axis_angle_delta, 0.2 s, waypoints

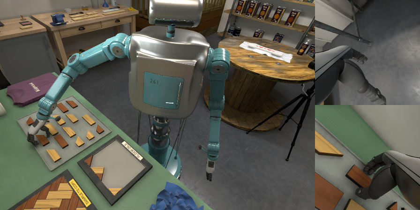R 359 -636 821, 0 0 -100, 87 -49 0, 48, tips 15 15 124, 24 78 125, 6 79 126. L 152 391 576, -34 24 -91, -94 -1 34, 96, tips 15 12 123, 21 -106 124, 4 -106 125. Base. Camera 835 100 1680, -74 -12 -66, -22 97 7

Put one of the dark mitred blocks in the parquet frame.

right position: 0.0 0.0 0.0; rotation: -0.64 -0.73 -0.24 0.1; gripper: 3.7; thumb: 0.0 0.6 0.0; index: 0.0 -0.5 0.0; middle: 0.0 -0.5 0.0
left position: -0.1 0.0 0.0
base: 0.0 0.0 0.0
